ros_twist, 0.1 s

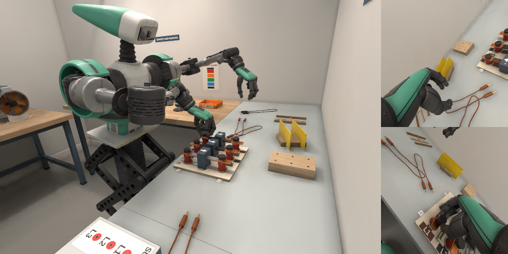R 342 113 868, 1 0 -100, 94 33 1, 15, tips 8 33 123, 24 62 125, 6 62 125, -10 43 56, -22 42 51. L 462 333 992, 0 0 -100, -94 34 0, 33, tips 15 -23 124, 24 -71 126, 6 -71 125, -10 -40 66, -21 -39 60. Base. Camera 702 -630 1216, -47 81 -36, 88 48 -6

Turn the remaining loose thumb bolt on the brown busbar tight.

right_twist: {linear: {x: 0.000, y: 0.000, z: 0.000}, angular: {x: 0.00, y: 0.00, z: 0.00}}
right_gripper: {position: 0.000}
right_thumb: {thumb_x: -0.010, thumb_y: -0.037, thumb_z: 0.026}
right_index: {index_x: -0.005, index_y: 0.019, index_z: 0.006}
right_middle: {middle_x: 0.001, middle_y: 0.013, middle_z: 0.006}
right_ring: {ring_x: 0.000, ring_y: 0.000, ring_z: 0.000}
right_little: {little_x: 0.000, little_y: 0.000, little_z: 0.000}
left_twist: {linear: {x: 0.000, y: 0.000, z: 0.000}, angular: {x: 0.00, y: 0.00, z: 0.00}}
left_gripper: {position: 0.033}
left_thumb: {thumb_x: 0.000, thumb_y: 0.000, thumb_z: 0.000}
left_index: {index_x: 0.000, index_y: 0.000, index_z: 0.000}
left_middle: {middle_x: 0.000, middle_y: 0.000, middle_z: 0.000}
left_ring: {ring_x: 0.000, ring_y: 0.000, ring_z: 0.000}
left_little: {little_x: 0.000, little_y: 0.000, little_z: 0.000}
cmd_vel: {linear: {x: 0.000, y: 0.000}, angular: {z: 0.00}}
